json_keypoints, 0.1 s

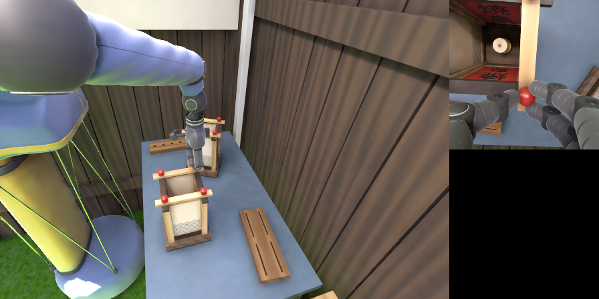R 629 -294 1069, -1 2 -100, -9 100 2, 8, tips 0 -17 176, 15 15 178, -15 13 178. Base. Camera 574 -945 1626, 19 78 -60, 98 -21 5
{"arm": {"points": [629.5, -296.0, 1189.3, 629.9, -307.9, 1069.0, 627.5, -280.0, 1069.5], "thumb": [0.0, -16.6, 175.7], "index": [15.2, 15.2, 177.7], "middle": [-15.2, 12.6, 177.6]}, "base": [0.0, 0.0, 0.000]}

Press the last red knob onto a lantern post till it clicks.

{"arm": {"points": [629.1, -295.7, 1185.8, 629.2, -303.5, 1065.6, 627.4, -283.6, 1066.0], "thumb": [0.0, 6.4, 164.7], "index": [15.2, -5.8, 168.2], "middle": [-15.2, -3.9, 169.6]}}
